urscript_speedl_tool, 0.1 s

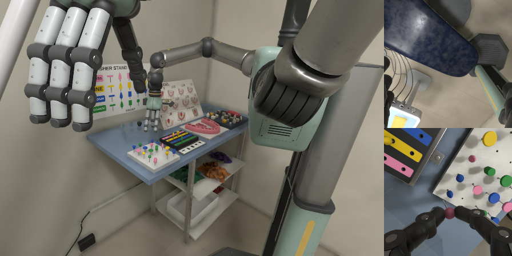R -162 394 942, 0 99 -11, -4 -11 -99, 9, tips 0 -12 145, 23 91 139, 0 14 147, -23 86 141. L -96 64 246, 0 100 0, 25 0 97, 126, tips 0 76 145, 23 -74 147, 0 -74 147, -23 -74 147. Base. Camera 520, 3 39 92, 100 -7 0

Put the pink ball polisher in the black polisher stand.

speedl(in_tool([0.146, -0.195, -0.019, 0.00, -0.03, 0.21]), a=5) # right
rq_move(255) # right
set_thumb([0.000, 0.000, 0.000]) # right
set_index([0.000, -0.016, 0.006]) # right
set_middle([0.000, 0.000, 0.000]) # right
set_ring([0.000, 0.007, -0.010]) # right
speedl(in_tool([0.000, 0.009, -0.003, 0.00, 0.00, 0.00]), a=5) # left
rq_move(0) # left
set_thumb([0.000, 0.000, 0.000]) # left
set_index([0.000, 0.000, 0.000]) # left
set_middle([0.000, 0.000, 0.000]) # left
set_ring([0.000, 0.000, 0.000]) # left
set_base([0.000, 0.000, 0.00])
